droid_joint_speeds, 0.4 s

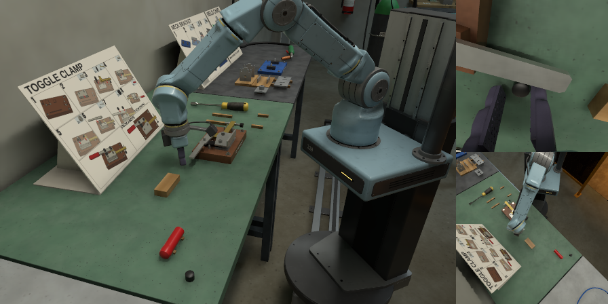R joints -6 49 -19 90 4 57 -26, 613 -51 870, -9 1 -100, 16 99 0, 28. Torso joints 522. Base. Camera 823 767 1363, -34 -80 -49, -92 39 1

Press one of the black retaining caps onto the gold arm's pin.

[0.01, 0.02, 0.01, 0.01, 0.02, -0.03, 0.00, 0.62, 0.000, 0.000, 0.000, 0.000]
